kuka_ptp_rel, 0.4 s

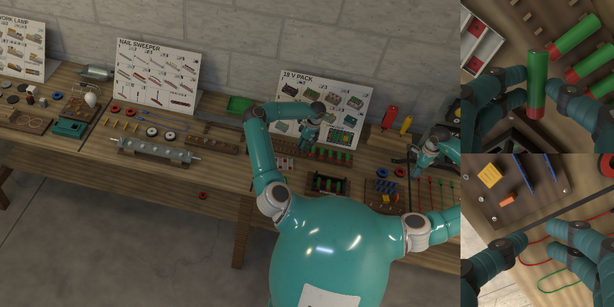R joints 100 89 -63 115 -73 96 -105, 424 -300 166, 0 0 -100, 91 -41 0, 15, tips 0 -17 145, 12 16 147, -12 16 147. L joints 117 57 -94 93 -74 78 15, 523 139 80, -1 0 -100, 74 -67 -1, 14, tips 0 15 146, 12 -16 147, -12 -15 147. Torso joints 437. Base. Camera -785 262 1485, 64 11 -76, 23 -97 6

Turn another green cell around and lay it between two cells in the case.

R: PTP_REL {A1 -0.33, A2 -0.16, A3 -0.22, A4 -0.10, A5 -0.18, A6 -0.23, A7 -0.11}
L: PTP_REL {A1 5.80, A2 -1.56, A3 -4.63, A4 9.09, A5 1.91, A6 -4.43, A7 52.64}
L: GRIP(0.5)
SET_torso({t1 1.3})
